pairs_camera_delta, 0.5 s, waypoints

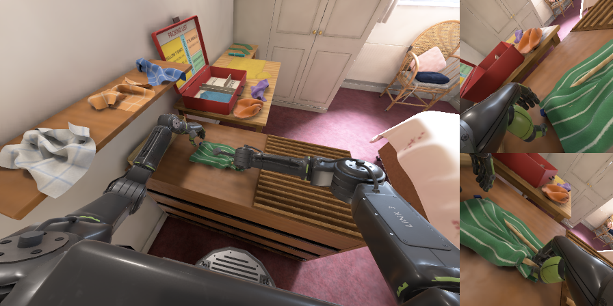R 42 55 732, -9 62 78, 25 -75 62, 0, tips 15 38 125, 22 51 126, 4 48 126, -12 47 122, -28 49 109. L -164 -65 802, 3 60 80, -53 68 -50, 44, tips 15 -18 124, 21 -76 125, 4 -76 125, -13 -77 121, -28 -79 109. Base. Head 12 50. Camera 1316, 0 -64 -77

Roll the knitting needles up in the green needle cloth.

R: thumb thumb_x=+0 thumb_y=+11 thumb_z=-3 index index_x=-1 index_y=-8 index_z=-3 middle middle_x=+0 middle_y=-3 middle_z=-1 ring ring_x=+0 ring_y=+0 ring_z=+0 little little_x=+0 little_y=+0 little_z=+0 | L: position x=+3 y=+6 z=+25 rotation rx=+0.1 ry=-0.1 rz=-0.1 grip=-2 thumb thumb_x=+0 thumb_y=-1 thumb_z=+0 index index_x=+0 index_y=+1 index_z=+0 middle middle_x=+0 middle_y=+2 middle_z=+0 ring ring_x=+0 ring_y=+0 ring_z=+0 little little_x=+0 little_y=+1 little_z=+0 | base forward=+0 left=+0 turn_left=+0.0 | head pan=-0.1 tilt=+0.0
